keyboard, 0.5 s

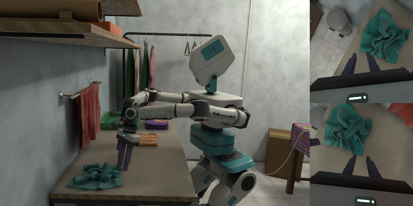R -179 529 1256, -19 98 -9, -35 2 94, 40. L -140 529 1060, -17 98 -11, -62 -2 78, 40. Base. Camera 1349, 1 20 98, 100 -3 0

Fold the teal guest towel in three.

R> a16 f54 s4 k1 l1 L> a14 f54 s7 i2 e2 j1
